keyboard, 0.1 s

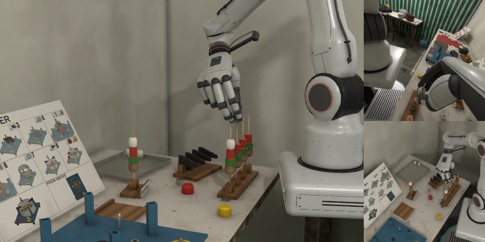R 157 293 1446, 29 95 -12, -38 0 -93, 16, tips 21 47 177, 34 84 178, 9 85 178, -14 58 86, -31 57 78. Base. Camera 522, 0 21 98, 100 0 0

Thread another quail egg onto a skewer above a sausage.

> f13 x15
